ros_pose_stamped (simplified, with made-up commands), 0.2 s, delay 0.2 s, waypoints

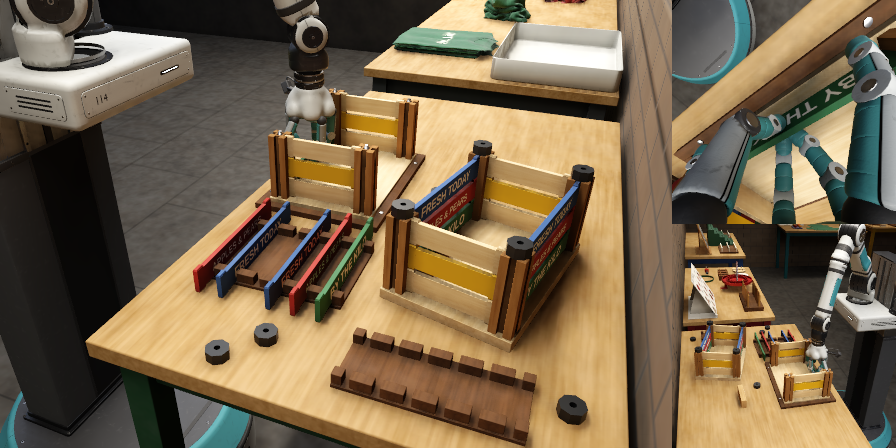R 387 282 51, 0 2 -100, 100 0 0, 5, tips 0 -10 145, 89 -29 145, 6 8 147, -6 8 147, -89 -29 145. Base. Camera 866 -762 558, -32 80 -51, 93 38 0
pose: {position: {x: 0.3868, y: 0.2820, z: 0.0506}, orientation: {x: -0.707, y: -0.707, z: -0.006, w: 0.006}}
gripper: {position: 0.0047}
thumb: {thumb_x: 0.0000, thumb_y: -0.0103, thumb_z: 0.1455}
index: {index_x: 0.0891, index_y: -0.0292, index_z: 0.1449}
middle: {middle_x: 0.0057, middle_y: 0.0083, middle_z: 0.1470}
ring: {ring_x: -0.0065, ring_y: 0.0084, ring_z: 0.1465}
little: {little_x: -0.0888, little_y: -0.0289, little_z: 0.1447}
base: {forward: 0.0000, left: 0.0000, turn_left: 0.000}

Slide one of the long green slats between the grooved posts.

pose: {position: {x: 0.3864, y: 0.2823, z: 0.0508}, orientation: {x: -0.707, y: -0.707, z: -0.006, w: 0.006}}
gripper: {position: 0.0078}
thumb: {thumb_x: 0.0000, thumb_y: -0.0122, thumb_z: 0.1457}
index: {index_x: 0.0891, index_y: -0.0293, index_z: 0.1448}
middle: {middle_x: 0.0069, middle_y: 0.0101, middle_z: 0.1464}
ring: {ring_x: -0.0080, ring_y: 0.0100, ring_z: 0.1459}
little: {little_x: -0.0888, little_y: -0.0291, little_z: 0.1446}
base: {forward: 0.0004, left: 0.0003, turn_left: 0.000}
